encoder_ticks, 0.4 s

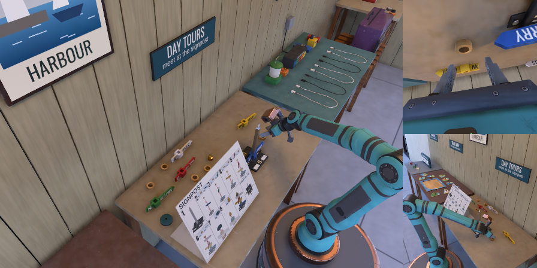R joints 31 -18 135 42 32 -62, 525 -189 62, 67 1 -74, -1 100 1, 60. Base. Camera 93 990 1203, 42 -58 -70, -79 -61 2
2404,1841,3589,2530,2414,1342,60,0,0,2048

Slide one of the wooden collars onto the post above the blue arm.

2413,1863,3603,2550,2398,1304,60,0,0,2048
